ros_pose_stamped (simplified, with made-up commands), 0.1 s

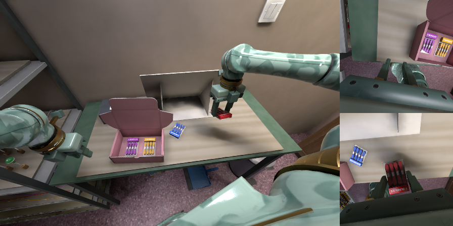R 372 -386 165, -11 3 -99, -19 -98 -1, 52. L 454 149 126, 9 -14 -99, -43 -90 9, 32. Base. Head -27 47. Camera 148 -36 543, 61 -31 -73, -45 -89 0
right_pose: {position: {x: 0.3715, y: -0.3864, z: 0.1648}, orientation: {x: -0.994, y: 0.094, z: 0.055, w: 0.012}}
right_gripper: {position: 0.0522}
left_pose: {position: {x: 0.4544, y: 0.1490, z: 0.1257}, orientation: {x: 0.972, y: -0.218, z: 0.059, w: 0.058}}
left_gripper: {position: 0.0321}
base: {forward: 0.0000, left: 0.0000, turn_left: 0.000}
head: {pan: -0.468, tilt: 0.825}

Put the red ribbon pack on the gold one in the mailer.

right_pose: {position: {x: 0.3680, y: -0.3260, z: 0.1843}, orientation: {x: -0.992, y: 0.112, z: 0.062, w: 0.006}}
right_gripper: {position: 0.0519}
left_pose: {position: {x: 0.4545, y: 0.1491, z: 0.1251}, orientation: {x: 0.972, y: -0.218, z: 0.059, w: 0.058}}
base: {forward: 0.0001, left: -0.0001, turn_left: 0.000}
head: {pan: -0.466, tilt: 0.824}
